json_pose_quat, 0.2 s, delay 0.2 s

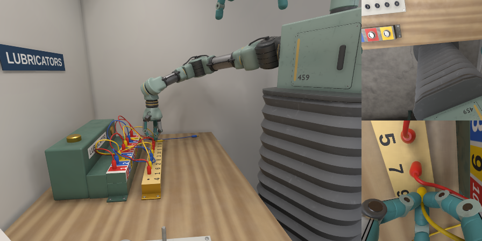R 398 -566 75, 0 -1 -100, 42 -91 1, 3, tips 0 -9 146, 9 5 146, -8 5 146. L 380 -19 519, 0 0 -100, 0 -100 0, 142, tips 0 82 147, 71 -41 147, -71 -41 147. Base. Camera 736 344 384, -46 -86 -23, -88 48 -3
{"right": {"position": [0.398, -0.566, 0.075], "rotation": [0.003, 0.976, 0.216, 0.002], "gripper": 0.003, "thumb": [0.000, -0.009, 0.146], "index": [0.009, 0.005, 0.146], "middle": [-0.008, 0.005, 0.146]}, "left": {"position": [0.380, -0.019, 0.519], "rotation": [0.001, 1.000, 0.000, -0.001], "gripper": 0.142, "thumb": [0.000, 0.082, 0.147], "index": [0.071, -0.041, 0.147], "middle": [-0.071, -0.041, 0.147]}, "base": [0.000, 0.000, 0.000]}

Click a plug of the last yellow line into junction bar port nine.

{"right": {"position": [0.399, -0.567, 0.077], "rotation": [0.001, 0.976, 0.217, -0.005], "gripper": 0.000, "thumb": [0.000, -0.004, 0.143], "index": [0.002, 0.001, 0.142], "middle": [-0.001, 0.000, 0.142]}, "left": {"position": [0.383, -0.023, 0.518], "rotation": [0.000, 1.000, 0.000, -0.002]}}
